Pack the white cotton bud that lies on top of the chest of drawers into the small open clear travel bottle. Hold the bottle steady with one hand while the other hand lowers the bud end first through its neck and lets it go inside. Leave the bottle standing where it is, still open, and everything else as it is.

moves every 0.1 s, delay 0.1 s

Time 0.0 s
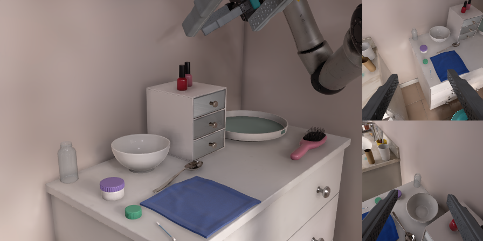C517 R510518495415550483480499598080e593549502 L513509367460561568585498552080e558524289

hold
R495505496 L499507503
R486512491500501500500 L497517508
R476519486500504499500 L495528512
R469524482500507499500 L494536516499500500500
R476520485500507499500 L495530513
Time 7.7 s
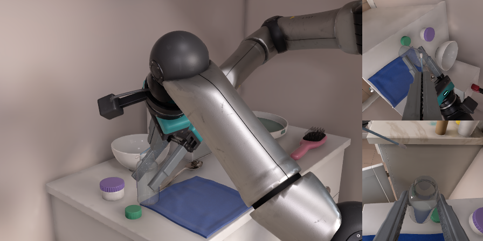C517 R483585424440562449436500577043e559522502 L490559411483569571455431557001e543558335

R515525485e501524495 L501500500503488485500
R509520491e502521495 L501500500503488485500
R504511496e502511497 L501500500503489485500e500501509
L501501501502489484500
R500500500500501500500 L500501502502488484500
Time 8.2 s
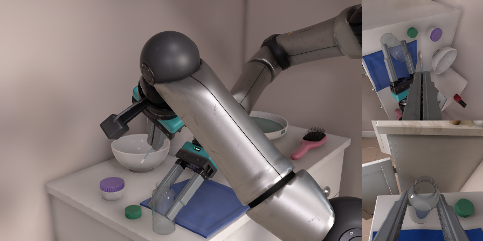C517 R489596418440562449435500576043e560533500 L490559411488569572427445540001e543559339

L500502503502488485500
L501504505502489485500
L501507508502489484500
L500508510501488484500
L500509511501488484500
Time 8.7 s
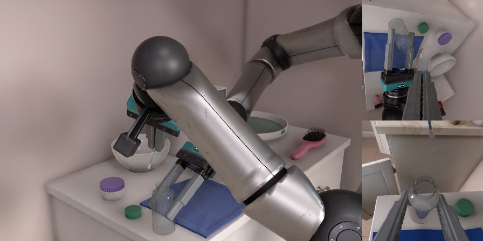C517 R489596418440562449436500577043e560533500 L491562414493569572407469520001e543559343

L500509510501488485500
L501508508501489485500
L501505506501490486500
L500503504500491489500
L500502502500495494500
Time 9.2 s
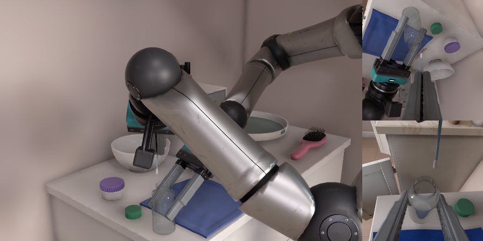C517 R489596418440562449436500577043e560533500 L491565418497570572400498498001e543560349

hold
hold
L505504499500500500500
L509509498
L507516499
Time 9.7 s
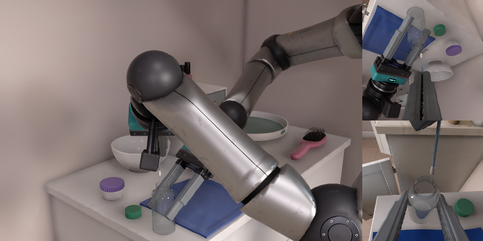C517 R489596418440562449436500577043e560533500 L493567418498569572400500497001e545562349

L502520501e508510502
L499523501
L498521501
L499517500
L499514500500500500517
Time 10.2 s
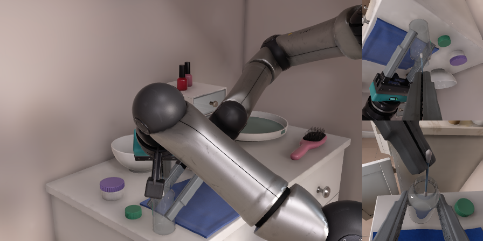C517 R489596418440562449436500577043e560533500 L493577418498569572400500497001e548565349

hold
L500502500
hold
hold
hold
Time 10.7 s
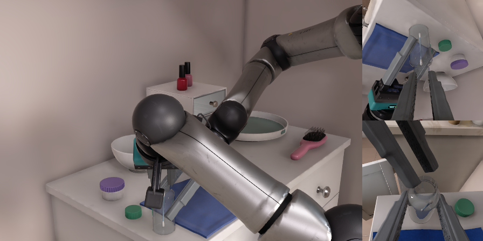C517 R489596418440562449436500577043e560533500 L493580418498569572400500497018e549566349

L500499500
L500492495
R499498501 L500483488
R495489504 L501480478
R491479509 L501480469500500500540
R483472516 L501482461500500500540
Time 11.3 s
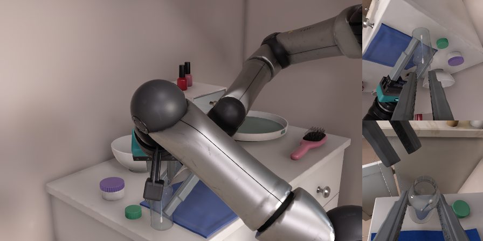C517 R487591421440561449436500577043e560530501 L493572410498570572400500497018e548565343

R476470522 L501483457500500500540e498490462
R469477528501505500500e501486503 L501485459500500499540e498486457
R467486530501511500500 L501487463500500499540e500486463
R471494528500516499500 L501489471500501500535e501489471
R476496524500518500500 L501492478e501492480
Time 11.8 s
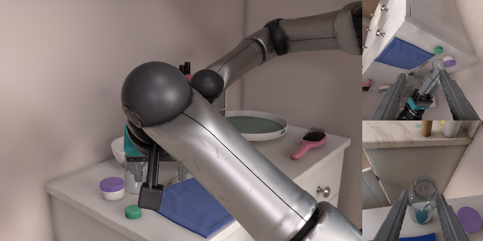C517 R472580434434562458447500585043e559524502 L494565389498570572400500497063e547559325

R479499520500520500500 L500496487
R480499519500520501500
R480499520500520500500
R480499520500519500500
R481499519501519500500
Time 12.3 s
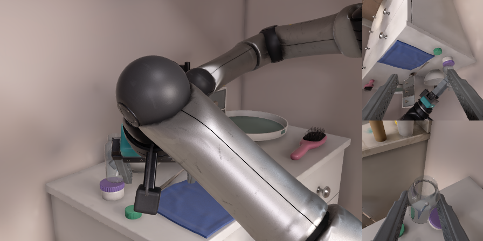C517 R462580444424562482477500597043e557528500 L494564386498570572400500498080e547558322

R481499519501520500500
R481499519500520500500
R481500519500519500500e483504486
R481499519500519500500
R481498519501519500500
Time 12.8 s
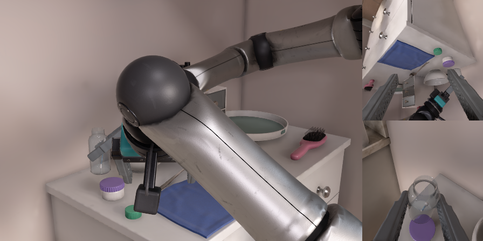C517 R452579455422562510513500599043e549531494 L494564386498570572400500498080e547558322

R481499519501519500500
R481499519500519500500
R481500520500519500500
R481503520501519500500
R478510522501518501500
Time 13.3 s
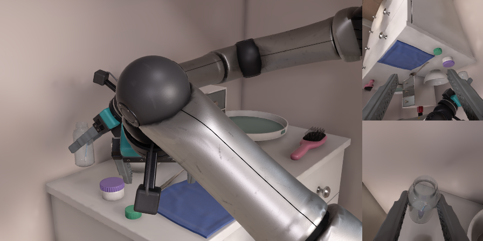C517 R442579466431562537547500588043e539534483 L494564386498570572400500498080e547558322

R475519523500516500500e480502466
R478528521500510500500e482500469
R482532515e488501474
R489529510e492503481
R493519506e495502486
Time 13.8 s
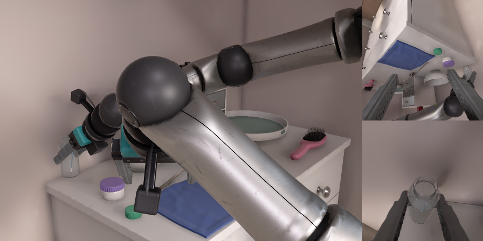C517 R430593476439562550563500578043e528536464 L493564386498570572400500498080e547558322

R497510503e498501493
R499504501
hold
L500500500
R500502500500500500521
hold
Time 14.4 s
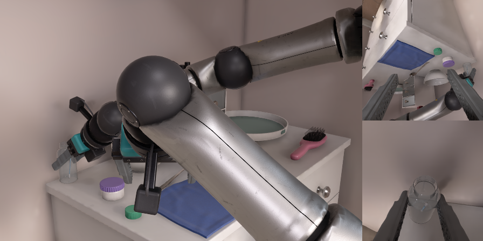C517 R429595477439562549563500578043e528536462 L494564386498570572400500498080e548558322

hold
hold
R501499499
R507493494
R515485488
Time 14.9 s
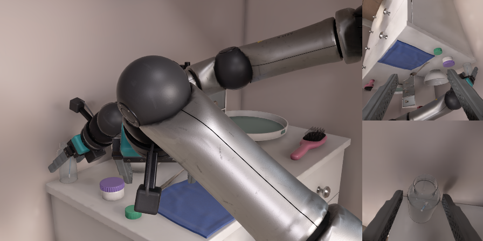C517 R430596477439562549563500578064e528536463 L494564386498570572400500498080e548558322

R523477483
R527472479500500500516
R529470478
R529471478
R525474480
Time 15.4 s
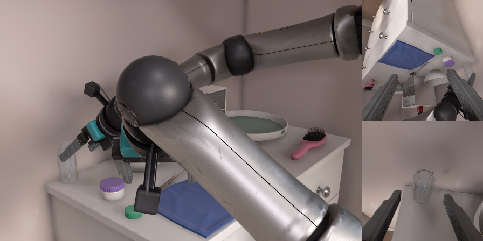C517 R442584467438561549562501578073e532530475 L494564386498570572400500498080e548558322

R520480485
R512488492
R504496497
hold
hold
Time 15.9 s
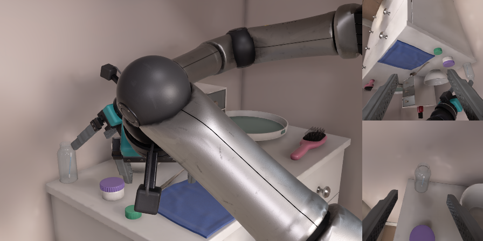C517 R450575461438561549563501578080e533527478 L494564386498570572400500498080e548558322

hold
hold
hold
hold
hold
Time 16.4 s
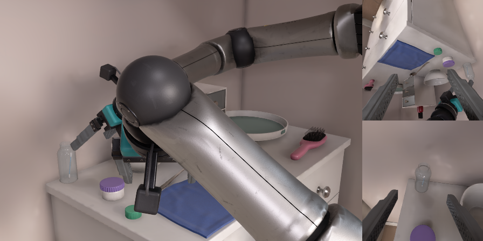C517 R450575461438562549563500578080e533527478 L494564386498570572400500498080e548558322

hold
hold
hold
hold
hold
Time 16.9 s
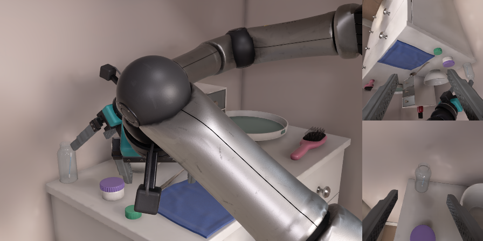C517 R450575461438562549563500578080e533527478 L494564386498570572400500498080e548558322

done
